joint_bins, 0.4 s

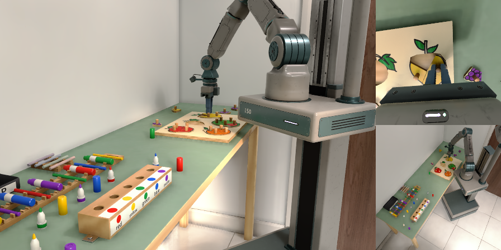R joints 108 50 21 107 -34 30 -11, 43 -493 32, 0 0 -100, -81 -59 0, 11. Torso joints 534. Base. Camera 982 878 369, -50 -83 -24, -86 51 1

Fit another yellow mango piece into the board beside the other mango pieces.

128 128 128 128 128 129 127 70 128 128 128 128
